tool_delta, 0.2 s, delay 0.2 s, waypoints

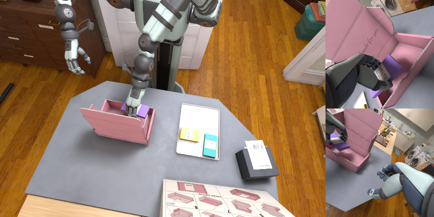R -303 590 509, 33 94 -9, -27 1 -96, 45, tips 13 11 104, 17 68 105, 3 68 105, -11 69 102. L -90 652 350, 0 100 1, 35 -1 94, 50, tips 13 -9 105, 18 -71 105, 3 -71 105, -10 -71 102. Base. Camera 765, 4 88 47, 100 -5 0

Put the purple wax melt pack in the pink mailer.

R501501501500499500499t500500500i500499500m500500500r500501500 L533460583500500504485t499482498i500508500m500506499r500503500 B501501500
